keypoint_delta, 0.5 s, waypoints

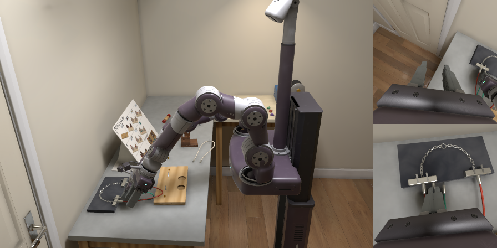R -332 983 1308, -53 82 19, 12 -16 98, 3. L -250 813 1052, -54 82 -18, -23 6 97, 41. Base. Camera 1021, -2 43 90, 100 4 0

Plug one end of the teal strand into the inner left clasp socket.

R496507498472477504472479496 L500500500500500500500500500 B500500500
